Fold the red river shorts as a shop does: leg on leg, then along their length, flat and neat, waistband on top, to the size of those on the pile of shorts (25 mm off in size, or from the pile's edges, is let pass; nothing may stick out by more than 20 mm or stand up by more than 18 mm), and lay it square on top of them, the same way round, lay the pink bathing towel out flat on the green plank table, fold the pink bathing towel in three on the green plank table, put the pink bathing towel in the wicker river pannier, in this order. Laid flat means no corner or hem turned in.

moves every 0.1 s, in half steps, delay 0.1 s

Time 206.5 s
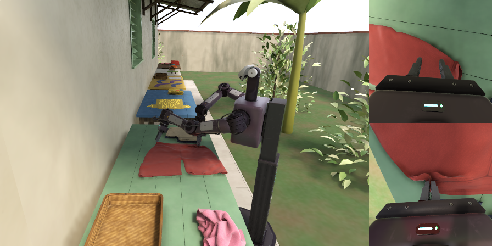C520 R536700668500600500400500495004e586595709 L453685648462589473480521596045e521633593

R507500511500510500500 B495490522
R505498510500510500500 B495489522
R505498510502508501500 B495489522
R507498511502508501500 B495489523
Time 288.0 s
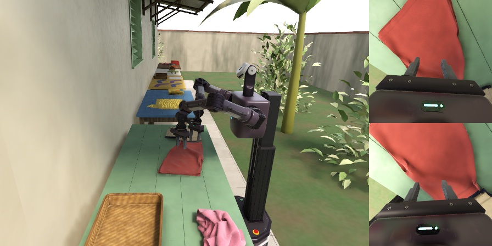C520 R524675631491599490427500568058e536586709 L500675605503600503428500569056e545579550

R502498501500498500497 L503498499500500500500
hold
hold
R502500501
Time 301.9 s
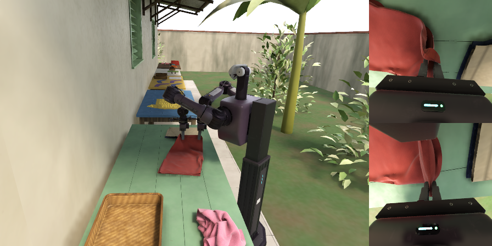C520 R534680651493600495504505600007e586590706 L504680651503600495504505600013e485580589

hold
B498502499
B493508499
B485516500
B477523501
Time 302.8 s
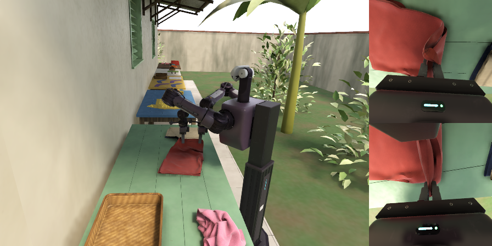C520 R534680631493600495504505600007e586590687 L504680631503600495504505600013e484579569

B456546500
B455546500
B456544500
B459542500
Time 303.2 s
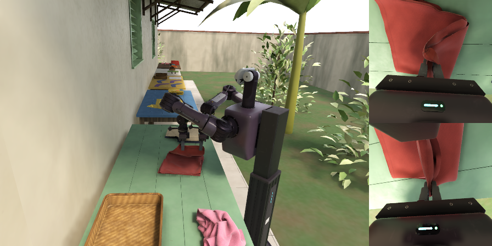C520 R533680603493600495504505600007e586590658 L503680603503600495504505600013e484579541

B463538500
B468532500
B475526501
B482519500
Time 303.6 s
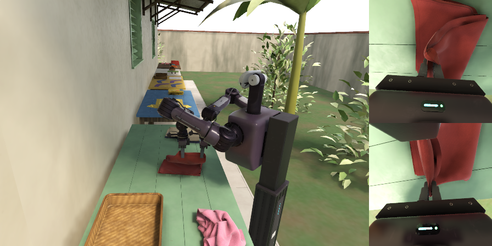C520 R533680578493600495504505600007e586590634 L503680579503600495504505600013e484580517

B489511500
L503500503
hold
hold
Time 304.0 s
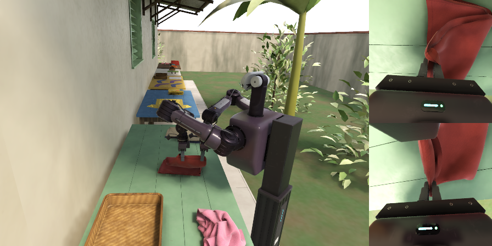C520 R533680570493600495504505600007e586590627 L503680571503600495503505600013e484580510

hold
hold
hold
hold
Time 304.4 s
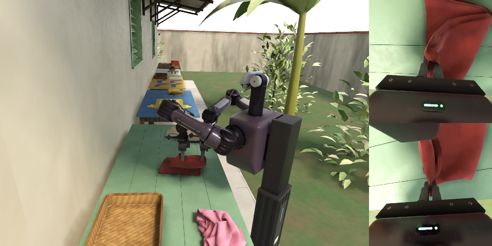C520 R533680571493600495504505600007e586590627 L503680572503600495503505600013e484580509

hold
R503502497 L503500499
R502504492502500501500 L501504496502500501500
R501506485506500500500 L501506492506500500500
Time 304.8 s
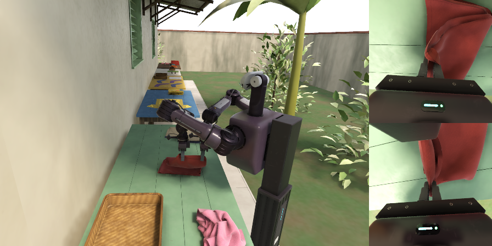C520 R533680571493600495504505600007e585590626 L503681571503600495503505600013e484580509

R500510481508502501500 L501510490506502500500
R499512479506502500500e474498477 L499512489506502500500
R500514481507500498500e473490472 L501514490509500499500
R499516483509500499500e471488467 L501516490509502499500
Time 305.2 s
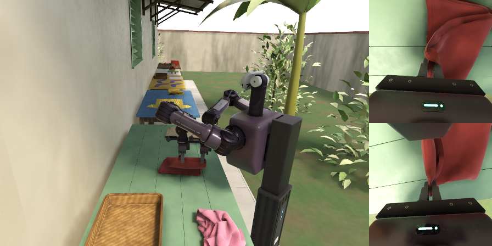C520 R533682567493600500504500600007e580590622 L503683570503600499504501600013e482581505

R500518481508502501500e473490468 L499516489508502501500
R501518484508502501500 L499516491508500501500
R501516485508502501500 L501516492509500499500
R501518485506500500500 L501516490506502500500
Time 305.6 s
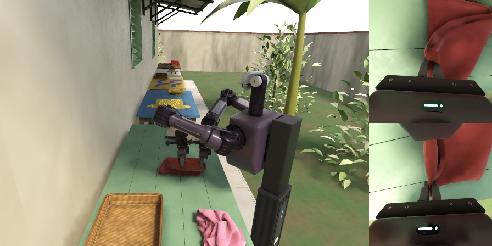C520 R532686563493600507505494600007e574588615 L502687567504600506505494600013e480584500

R502520488506500500500 L501518490506502500500
R502520488506502500500 L501518492506500500500
R502520488504500499500 L501520492506500500500
R499522489504500499500 L501520492506500500500
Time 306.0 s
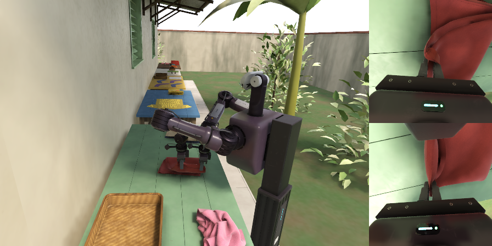C520 R532691560494599512506489599007e569590609 L502691565504599511506489599013e478587495

R499524489506500500500 L499520489506500500500e494522481
R501522490506500500500 L501520492e491528482
R502520492 L501518492504500501500e492530485
R501514496502502501500 L499514496504500501500e493524483
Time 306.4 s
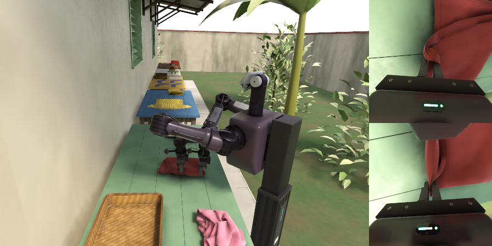C520 R531696558494599516506484599007e565593604 L501696563505599515506485599013e477592491

R501510498502502501500 L501510498e496516492
R503504499502500501500 Le498510499
hold
hold
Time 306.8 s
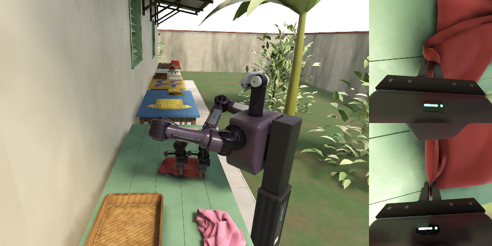C520 R531699558494598518507483598007e563595602 L501699563504599517506483598013e476596489

hold
R503500499498500499505 L503498499500500500505
R503500497498500499521 L503498497498500499516
R503498497496500501500 L501500496496500501500
R503498497493500502540 L501498496494500500539
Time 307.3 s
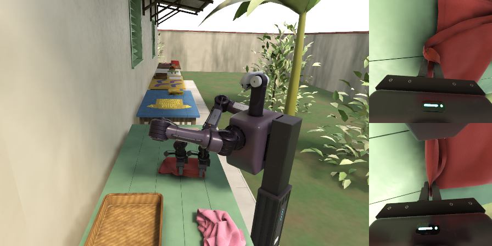C520 R531699557494598517507483598007e564595602 L501699562505599516506484598013e476596489

R503500497493500502540 L502498494494500500500
R502498494492500499540 L502498492493500502538
R500498494492500499540 L502498492491500501500
R502498494493500502537 L502498494494500500518
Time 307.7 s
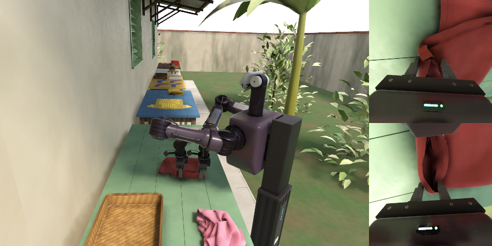C520 R531699556494599512507489599043e565596606 L501699561504599511506488599062e476595491

R503500497496500501500 L501500496496500501500
L501500496496500501500
R503498499498500499500
L503498499
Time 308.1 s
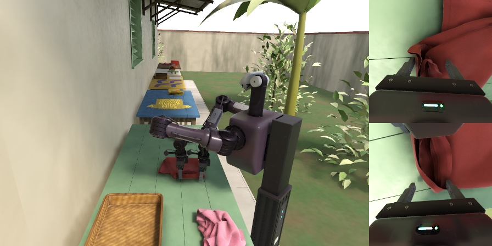C520 R531699556494599508507492599080e566596607 L501699560504600507506493600080e476595494

R502498501499500502500
hold
hold
hold
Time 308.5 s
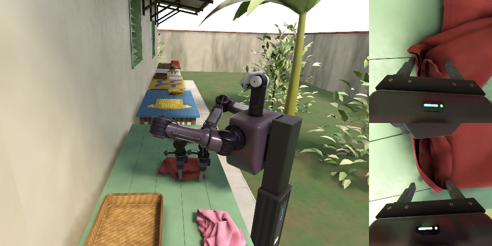C520 R531699555493600507507493600080e566596608 L501699560504600507506493600080e476595494

R501500503498500499505 L502498501499500502505
R500500506496500499517 L503498503497500501517
R499500510494500498500 L503498505494500500500
R496500511494500498528 L503500505494500500528
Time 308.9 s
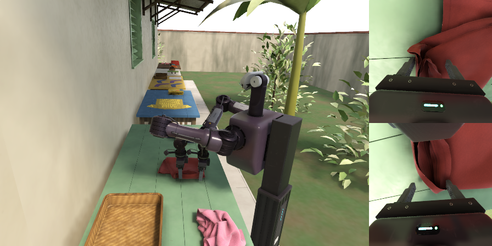C520 R530699556494600505506495600080e567596609 L501699560504600505506495600080e477594495

R495500509492500498500e509496511 L503500503494500500500
R497500503492500498500e506502508 L503500499493500502500
R497504501e503504505 L500504500496500501500
R500510500e498508499 L500510500
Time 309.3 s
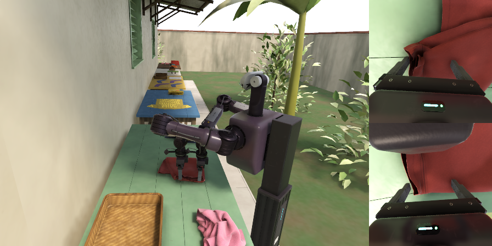C520 R529699558496600500506500600108e569596612 L501699561503600500506500600108e477594499

R501510498 L501510498
R503508499 L500506500
R502504501500500500500
L502500501
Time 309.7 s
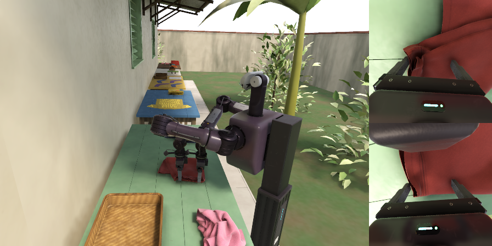C520 R529702558496600500506500600108e568598611 L500701561504600500506500600108e477595500

hold
hold
R503498497 L502498494
R502498492500500500497 L501498490499500502497
R501498485498500499509 L501498485497500501500
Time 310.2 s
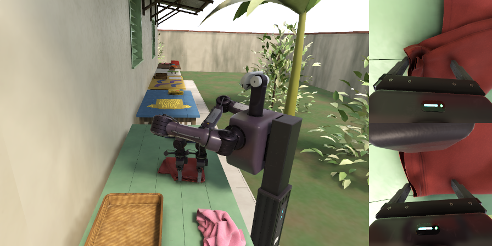C520 R529701558496600500506500600108e568598611 L500701560504600500506500600108e477595500

R500498481498500499507 L502498482
R501498477497500501500 L503498478498500499500
R502498475497500501500 L502498475497500501505
R502498475497500501500 L502498475497500501500
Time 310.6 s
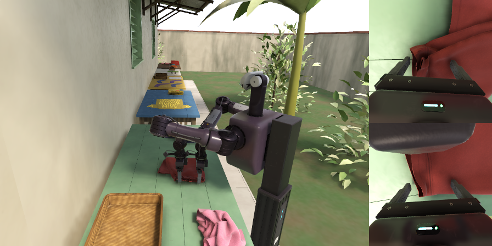C520 R528701553496600499507501600107e567599609 L500701556503600499506501600104e477595497

R502498475496500501500 L501498477496500499500
R502498475496500501497 L499498477496500501500
R501498477496500501500 L500498475496500501493
R499498477496500501495 L500498475494500500500
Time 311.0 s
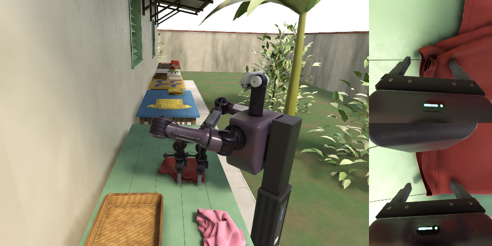C520 R528701548496600496507504600102e566600607 L499701551503600496506504600098e476595493

R499498477494500500490 L499498477493500502495
R501498477494500500500 L501498477493500502500e501494503
R502498480494500500500 L501498479494500500500e502492501
R501500484496500501500 L501498484496500501500
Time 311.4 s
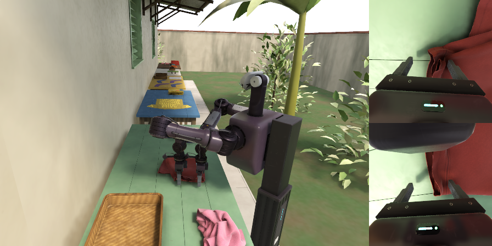C520 R528701543496600492507508599092e565601606 L499701546503600491506508599092e476594492

R501500490497500501500 L501498490
R502498494 L501498496498500499500
R503498497497500501497
R503498499500500500497
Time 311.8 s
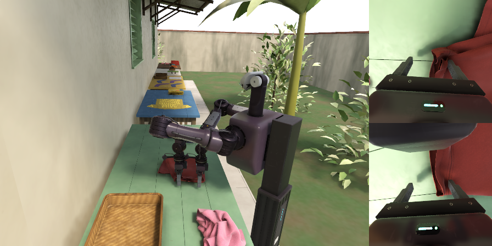C520 R527701541496599490507510599092e564602606 L499701544503599489506510599092e477593491

R504500501500500500497
R502500501500500500497
hold
hold
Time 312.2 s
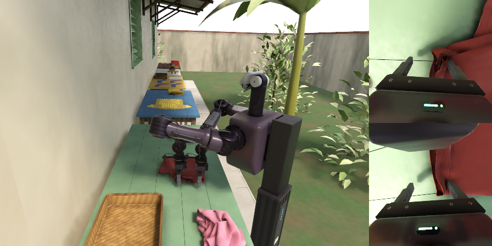C520 R528701541496599490507510599089e564603606 L499701544503599489506510599092e477594491

hold
R503498497497500501496 L503500497499500502494
R502498494497500501485 L502500492497500501483
R503500490497500501500 L502498488
R502500486496500501488e497500495 L501498485496500501470
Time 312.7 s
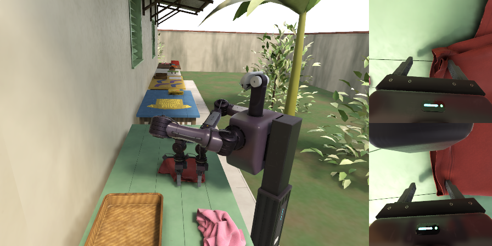C520 R528701540496599489507511599074e564603606 L499701543503599489506511599092e477594491

R502500482496500501500 L502500482494500500500
R501500484496500501489 L502500482494500500481
R501500484494500500500 L502500482496500501500
R502498486496500501495 L501500484496500501496
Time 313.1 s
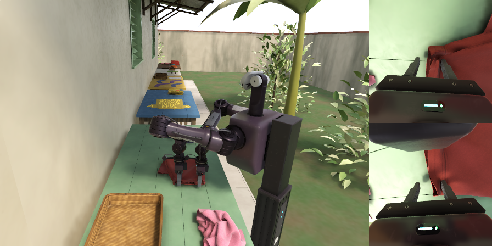C520 R527701537496599486506514599051e564603605 L499701539503599485506515599050e477593491

R503498490497500501500 L502500488496500501500
R502500492497500501500 L503498490
L502498494
hold
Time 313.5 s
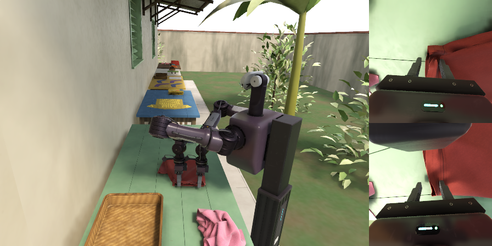C520 R527701534495598483506517598046e564604605 L498701537503598483506517598047e477593490

hold
hold
R504488501 L503488499
R504476501502500501505 L504476501502500501504
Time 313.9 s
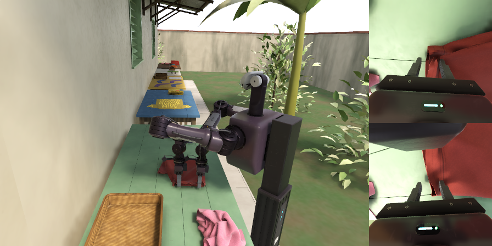C520 R527701534495598483506517598046e564604606 L498701537503598483506517598047e477593490

R506462502504500501500 L505462504504500501500
R508450502506500502509 L504450506504500499508
R506444508508502502500 L504444508506500500500
R505446512508502502511e507460498 L503446511506500500505
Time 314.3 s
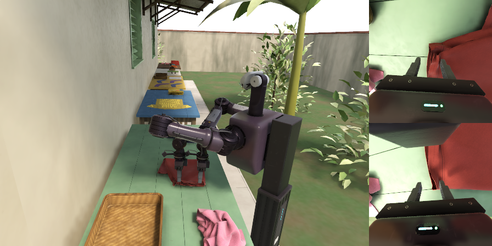C520 R528692535494599487506514599048e565600606 L499692538503599486506514599055e477590486

R504454514506500502500 L502452513504500499500
R503458518504500501500 L499458516504500501500
R503462524502500501500 L496462526e505478510
R502466532502498501500 L494464532502500501500e508476521
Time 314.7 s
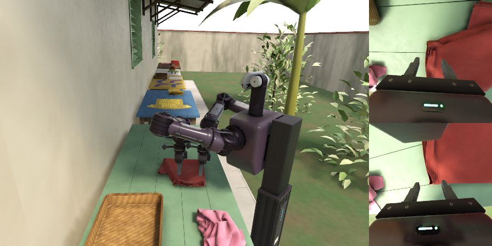C520 R528681539492599490507510599057e567592607 L498682541502599490506510599057e479587482

R499468542 L489466541
R499470548503500499503 L487470546501500503503e507476536
R500472552503500499500 L483474553503500503500e511474544
R500476559 L481476559
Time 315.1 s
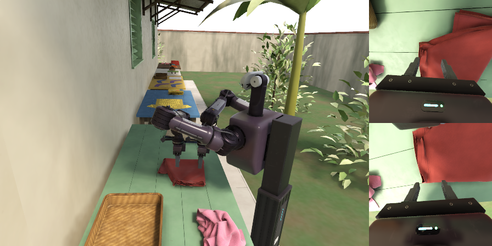C520 R528675548493599492506509599057e572588612 L495675550501600491506509599057e480581488

R499482561502500501500 L480480561501500503500
R500486559 L481486559501500503500
R500492546502500501500 L486492544
R501496530 L491494529502498501500
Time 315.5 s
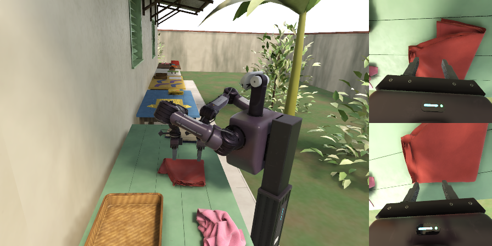C520 R527671562492599493506508599060e579585619 L490671564500600492506508600060e482578498

R502498513 L496496513
hold
hold
hold
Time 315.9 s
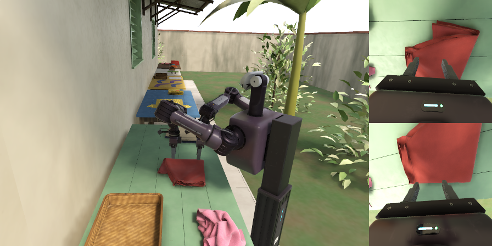C520 R527671564492599493506507600060e581585621 L489671566500600493505507600060e483578501

hold
R502502494 L506502494
R502506486503500499497 L509506486502500501497
R503510478 L512510477
R504514470 L514516469503500499500
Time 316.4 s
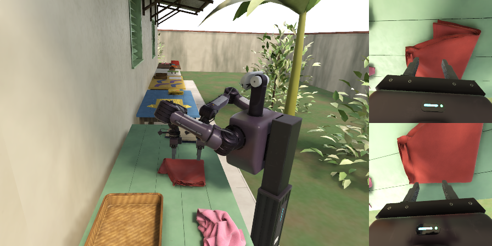C520 R527672563493600494506507600060e580585620 L489672565500600493505507600060e482579499

R504520468503498499497e476504477 L517520466
R504522468503498499496 L520522464503500499500
R504524468503500499500 L517524468503500499496
R506526470503500499497 L516526470503500499494
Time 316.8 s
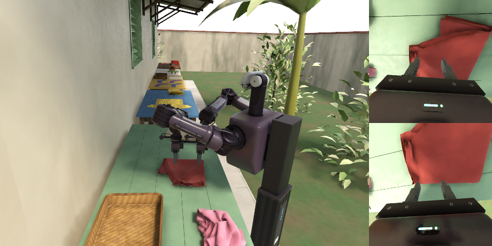C520 R527676556494600496505505600053e575586615 L493676558501600495505505600057e480581492

R504526474 L516526471
R504528476502500501500 L514526475503500499497e497510482
R503528478503500499500 L513528479
R504528480503500499496 L513528481503500499500
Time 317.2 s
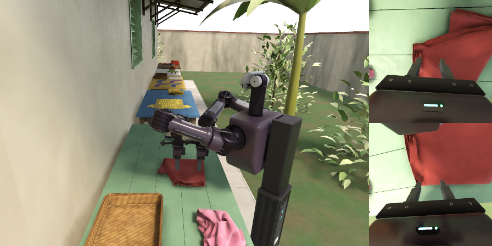C520 R527682550495600497505503600050e569590610 L495682551502600497505503600048e479584487

R503530484503500499500 L510530482503498499500
R502532488503500499500 L509530486503498499497
R502532492 L509530490503500499500
R504532493501498498500 L509532492
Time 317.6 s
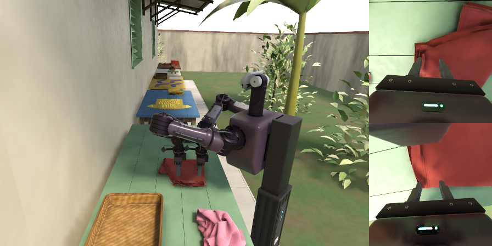C520 R527689546496600500506501600046e565594605 L497689547503600499504501600045e478588484

R504534495e490514486 L506534496e491534501
R501536496 L504536495e491538501
R503536497 L504536495501500503500e493534502
R503532497501502498500 L503532497e495534503
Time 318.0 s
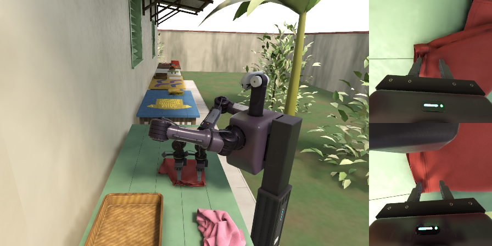C520 R527698545497600500505500600046e563598603 L498697546503600499505500600045e476595484

R503524499501502498497 L504524499e498524508
R504516499500500500500 L502516501499500502497e498512508
R502506501 L502506501500500500509
hold
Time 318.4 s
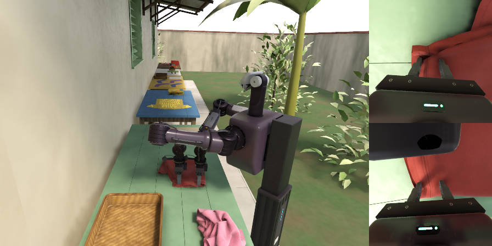C520 R527703544498600500505500600046e562601601 L498703546502600500505500600045e476599485

hold
hold
hold
hold
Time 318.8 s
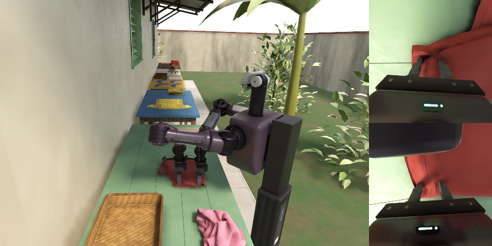C520 R527703544498600500505500600043e562601601 L498703546502600500505500600044e476600485

hold
R503502503 L502502501
R503502505 L503502503
R503502509 L504502508
R505502512 L503502511
R504502514 L502502513
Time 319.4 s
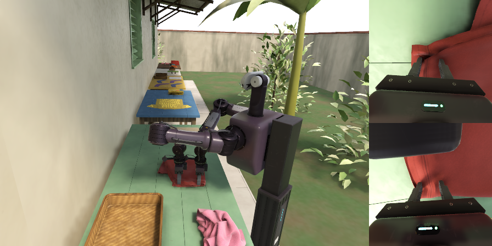C520 R527703545498600500505500600043e562601602 L498703547502600499505500600044e476600486

R504502514 L502502513
R503502516 L504502514
R503502516 L504502514
R504502514 L504502514
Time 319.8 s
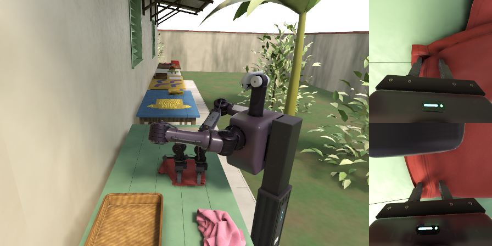C520 R528703548498600500505501600043e563601604 L498703549502600499505501600044e475600488

R504502514 L502502513
R504502514 L503502511
R504502514 L503502511
L503502509
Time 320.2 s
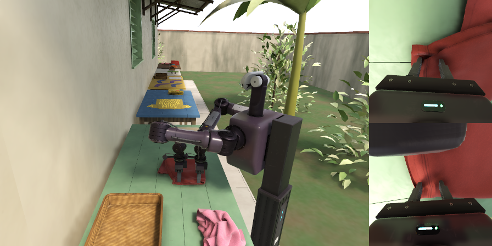C520 R528703550498600500505501600043e564601606 L499703552502600499505501600044e476600491

R502502507 L504502508
R503502505
hold
hold
R503494505502500501503 L501494503
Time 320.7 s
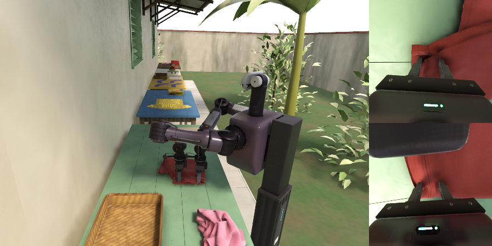C520 R528703551498600500505500600043e565600606 L499703553502600499505501600044e476600492

R503484505502500501504 L501484503502500501504
R503472505 L503472505
R504460506499500502508 L502460507501500498507
R504452508 L499452508
